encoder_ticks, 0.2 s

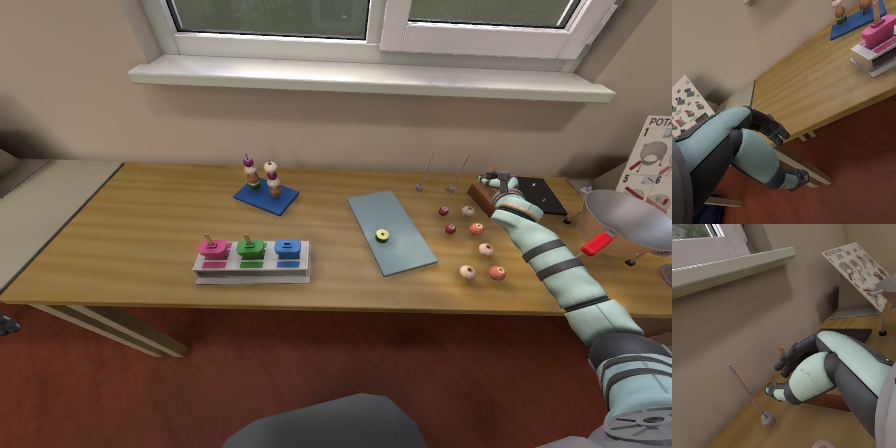R joints 17 52 2 88 6 -45 148, 605 -561 129, 93 12 -34, 14 -99 3, 18, tips 13 24 105, 17 55 105, 4 55 105. L joints -25 63 38 128 90 -77 45, 354 449 133, 3 -13 -99, -99 -11 -1, 45, tips 13 -10 104, 18 -68 105, 4 -68 105. Torso joints 204. Base. Head -12 40. Camera 164 -18 551, 62 -16 -76, -20 -98 4
2239,2642,2069,3045,2119,1532,3731,18,13,24,105,17,55,105,4,55,105,1760,2765,2478,3506,3074,1172,2563,45,13,-10,104,18,-68,105,4,-68,105,204,0,0,2048,1911,2504

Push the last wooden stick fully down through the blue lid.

2283,2641,2080,2943,2098,1557,3727,18,13,24,105,17,55,105,4,55,105,1760,2765,2477,3506,3073,1172,2562,45,13,-10,104,18,-68,105,4,-67,105,204,0,0,2048,1912,2504
